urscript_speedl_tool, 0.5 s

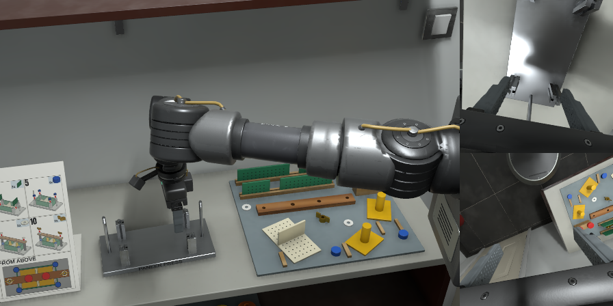R 604 615 1086, 0 100 0, -100 0 1, 110. L -138 965 1075, 0 100 0, -25 0 97, 78. Base. Camera 1066, 0 59 81, 100 1 0

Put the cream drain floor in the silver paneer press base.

speedl(in_tool([0.000, 0.000, 0.000, 0.00, 0.00, 0.00]), a=5) # right
rq_move(0) # right
speedl(in_tool([0.000, 0.000, 0.035, 0.00, 0.00, 0.00]), a=5) # left
rq_move(74) # left
set_base([0.000, 0.000, 0.000])
